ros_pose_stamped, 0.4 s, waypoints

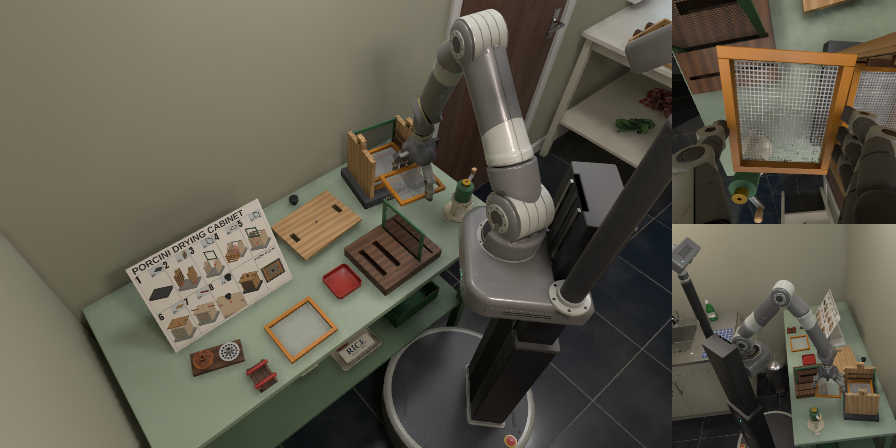R 268 -410 175, 1 1 -100, 55 -83 0, 142, tips 0 -85 177, 30 81 179, 0 81 179, -30 80 178. Base. Camera 371 781 1357, 9 -63 -77, -99 -13 -1
pose: {position: {x: 0.2680, y: -0.4102, z: 0.1750}, orientation: {x: -0.957, y: -0.288, z: -0.005, w: 0.002}}
gripper: {position: 0.1420}
thumb: {thumb_x: 0.0000, thumb_y: -0.0847, thumb_z: 0.1765}
index: {index_x: 0.0303, index_y: 0.0808, index_z: 0.1786}
middle: {middle_x: 0.0000, middle_y: 0.0806, middle_z: 0.1785}
ring: {ring_x: -0.0303, ring_y: 0.0805, ring_z: 0.1784}
base: {forward: 0.0000, left: 0.0000, turn_left: 0.000}

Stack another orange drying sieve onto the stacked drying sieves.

pose: {position: {x: 0.2754, y: -0.4204, z: 0.1616}, orientation: {x: -0.957, y: -0.289, z: -0.003, w: -0.002}}
gripper: {position: 0.1271}
thumb: {thumb_x: 0.0000, thumb_y: -0.0573, thumb_z: 0.1813}
index: {index_x: 0.0303, index_y: 0.0659, index_z: 0.1815}
middle: {middle_x: 0.0000, middle_y: 0.0657, middle_z: 0.1815}
ring: {ring_x: -0.0303, ring_y: 0.0655, ring_z: 0.1814}
